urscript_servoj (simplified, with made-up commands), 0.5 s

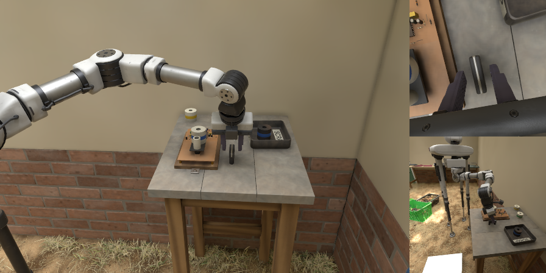R joints -39 100 96 83 97 93 -112, 853 49 50, 12 31 -94, 93 -36 0, 36. Torso joints 542. Camera 590 -670 496, 21 85 -47, 97 -26 -3
servoj([-0.6847, 1.7451, 1.6716, 1.4417, 1.7012, 1.6165, -1.9517])
rq_move(170)
set_torso([0.542])

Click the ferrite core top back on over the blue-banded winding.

servoj([-0.6839, 1.7273, 1.6882, 1.4452, 1.7172, 1.5983, -1.9596])
rq_move(196)
